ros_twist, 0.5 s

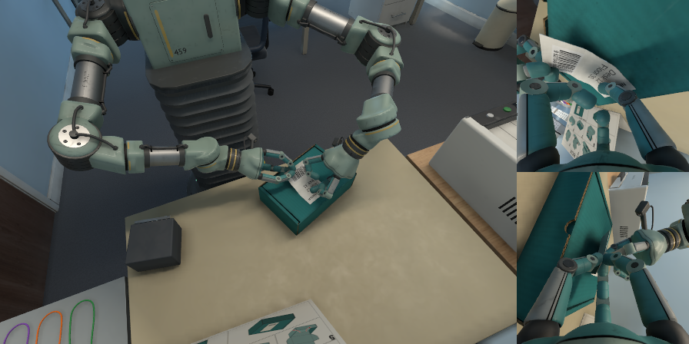R 462 170 114, 26 90 -35, 60 13 79, 0, tips 0 -8 146, 5 4 146, -6 4 146. L 527 218 90, 4 -58 -82, -6 81 -58, 9, tips 0 0 147, 16 -9 108, -17 -9 109. Base. Camera 859 8 704, -58 10 -81, 27 96 -7

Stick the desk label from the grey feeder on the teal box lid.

right_twist: {linear: {x: -0.001, y: 0.000, z: 0.000}, angular: {x: 0.00, y: 0.00, z: 0.00}}
right_gripper: {position: 0.001}
right_thumb: {thumb_x: 0.000, thumb_y: 0.000, thumb_z: 0.000}
right_index: {index_x: 0.000, index_y: 0.000, index_z: 0.000}
right_middle: {middle_x: 0.000, middle_y: 0.000, middle_z: 0.000}
left_twist: {linear: {x: 0.000, y: 0.001, z: -0.005}, angular: {x: 0.00, y: 0.00, z: 0.00}}
left_gripper: {position: 0.009}
left_thumb: {thumb_x: 0.000, thumb_y: 0.003, thumb_z: 0.000}
left_index: {index_x: 0.000, index_y: 0.000, index_z: 0.000}
left_middle: {middle_x: 0.000, middle_y: 0.000, middle_z: 0.000}
cmd_vel: {linear: {x: 0.000, y: 0.000}, angular: {z: 0.000}}
